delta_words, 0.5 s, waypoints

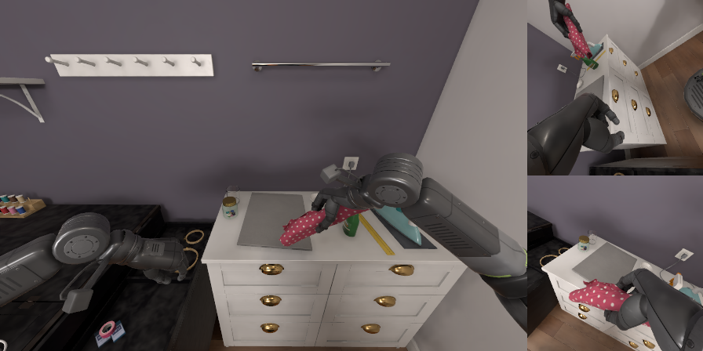R 143 320 361, -29 96 -2, -5 0 100, 26, tips 17 28 125, 21 66 126, 4 72 127, -13 61 122, -28 67 110. L -230 435 286, -5 98 17, -95 0 -30, 5, tips 15 -32 124, 16 -62 126, 6 -44 74, -10 -40 66, -21 -39 59. Base. Camera 821, 0 45 90, 100 0 0

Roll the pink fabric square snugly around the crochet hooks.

R right 0 close 2t501502500i500499500m500500500r500500500l500500500 L right 0 open 1t500501501i499500499m500500500r500500500l500500500 B478497502
